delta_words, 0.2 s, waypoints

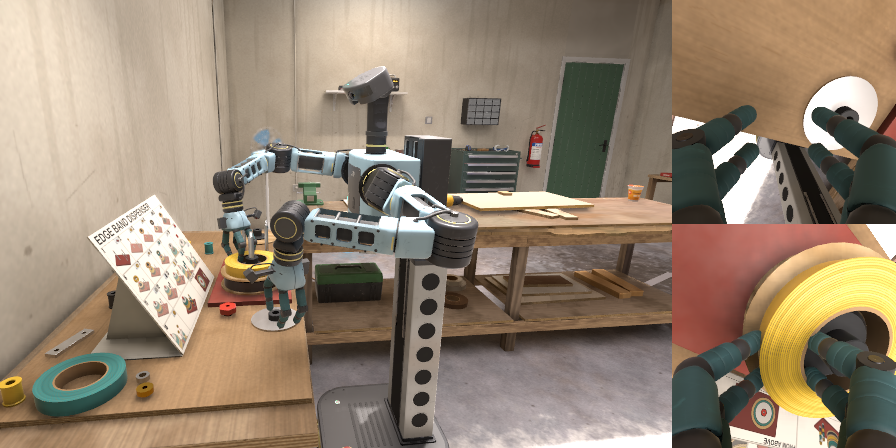R -274 402 1121, 15 98 -14, 70 -21 -68, 28, tips 19 -22 130, 19 23 131, -19 24 131, -19 -22 130. L -109 414 800, -11 98 18, -51 -22 84, 44, tips 18 30 131, 19 -30 131, -19 -30 131, -19 30 131. Base. Camera 1322, 0 26 97, 100 -2 0

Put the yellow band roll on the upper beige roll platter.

R away 1 tipaway 0 close 4t500499500i500502500m500501501r500499500 L right 0 close 1t500500500i500500500m500500500r500500500 B500500500
